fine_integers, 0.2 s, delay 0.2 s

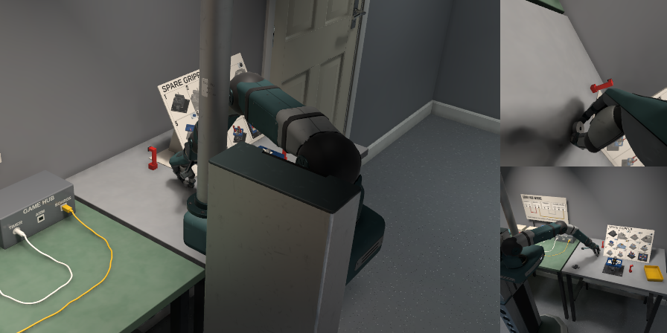R 413 638 15, 33 -2 -95, 10 100 1, 10, tips 15 28 125, 15 63 126, 7 44 74. Base. Camera -867 -459 1017, 72 49 -49, 59 -81 6
41279,63757,1535,1372,28052,-87,1013,1463,2823,12451,1544,6267,12561,669,4405,7394,0,0,0

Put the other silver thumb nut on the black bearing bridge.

41284,63790,1834,1376,28049,-75,0,1578,3381,12305,1629,5709,12439,675,4417,6853,-2,0,4
